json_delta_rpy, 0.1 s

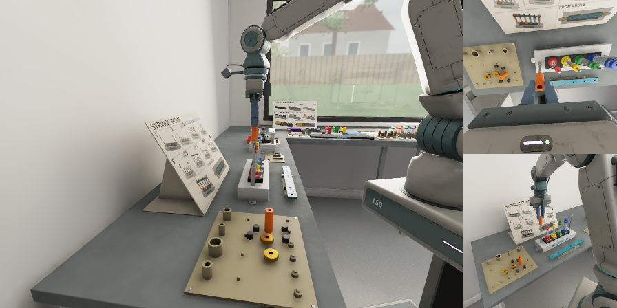R 491 -229 254, 0 1 -100, -34 -94 0, 19. Camera 679 421 338, -17 -95 -26, -98 18 -1

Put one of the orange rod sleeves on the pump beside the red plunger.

{"arm": {"position": {"x": -0.7, "y": -0.8, "z": -4.7}, "grip": 0.00}}
